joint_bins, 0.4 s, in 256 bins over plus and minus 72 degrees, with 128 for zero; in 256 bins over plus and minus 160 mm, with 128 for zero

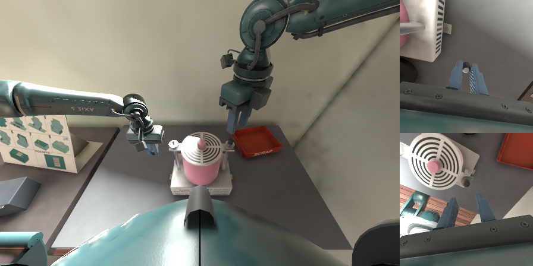R joints 143 25 -127 113 -47 69 26, 369 -98 320, -1 -1 -100, 62 -79 0, 37. L joints 103 43 -119 110 -87 68 -116, 424 185 129, 0 0 -100, 0 100 0, 15. Torso joints 428. Base. Head 0 46. Camera 110 0 557, 70 0 -72, 0 -100 0

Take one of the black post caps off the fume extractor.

121 124 125 127 123 122 189 85 111 122 121 118 114 113 131 0 128 128 128 128 128 128
